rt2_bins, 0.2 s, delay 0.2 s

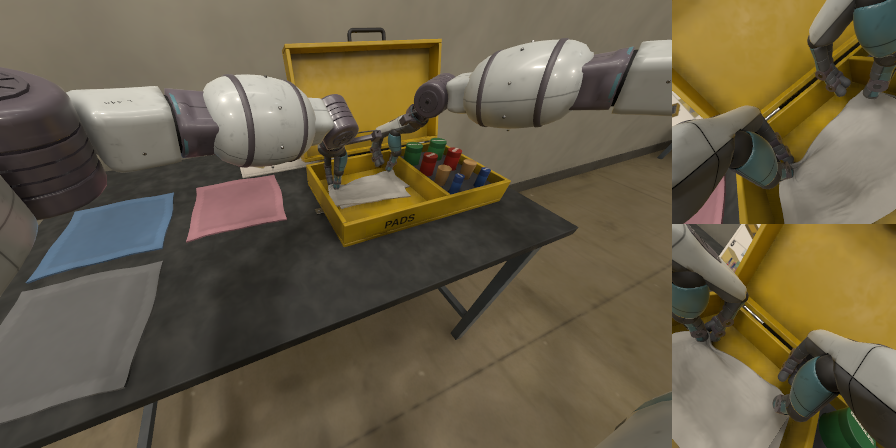R 851 -445 68, 0 0 -100, 97 23 0, 27, tips 21 35 153, 30 81 154, 6 85 155. L 846 -267 42, 0 -1 -100, -98 18 0, 0, tips 23 -46 154, 31 -66 156, 6 -66 151. Base. Head -22 42. Camera 256 -31 433, 69 -28 -67, -37 -93 0

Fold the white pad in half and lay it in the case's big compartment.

0 113 129 127 128 128 128 201 128 128 128 128 128 128 128 127 127 128 128 128 128 128 128 255 128 128 128 128 128 128 128 128 128 128 128 128 128 128
